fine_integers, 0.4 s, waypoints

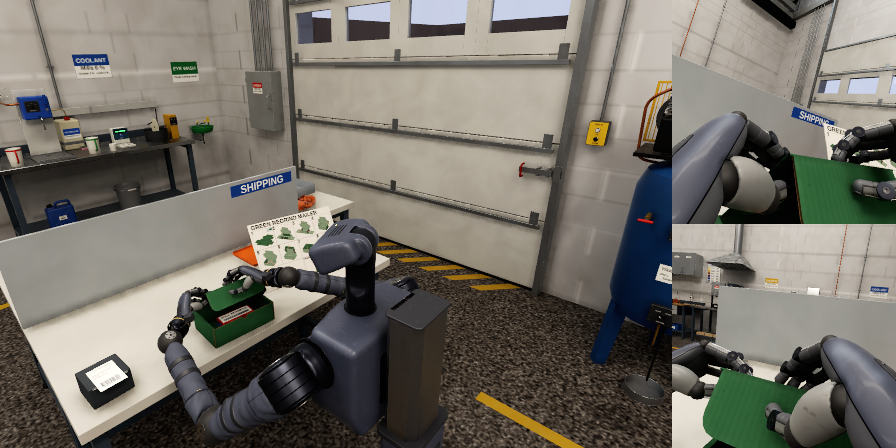R 648 -1 984, 47 62 -63, 81 -3 58, 23, tips 19 33 121, 22 71 125, 4 72 125, -13 73 121, -27 73 110. L 688 65 968, 13 -96 -25, -78 5 -62, 3, tips 13 -39 124, 21 -56 124, 4 -57 124, -12 -59 121, -28 -59 109. Base. Camera -480 651 1739, 63 -68 -38, -74 -67 -2
64751,-61,98436,-17821,-21703,-13410,2311,1884,3346,12138,2164,7090,12496,428,7225,12457,-1255,7328,12121,-2723,7303,10950,68759,6496,96799,10576,-19081,15828,269,1253,-3903,12417,2053,-5596,12433,423,-5748,12362,-1215,-5949,12077,-2839,-5869,10946,0,0,0

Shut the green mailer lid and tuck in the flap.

63505,-720,94658,-18899,-23203,-15675,1915,1528,3135,12267,2128,6615,12390,428,6748,12370,-1258,7298,12099,-2712,7237,10954,66608,6592,94569,8367,-21248,17488,22,1740,-5488,11900,2064,-5036,12253,418,-5385,12165,-1217,-5938,12078,-2766,-5819,10868,-2,0,-3
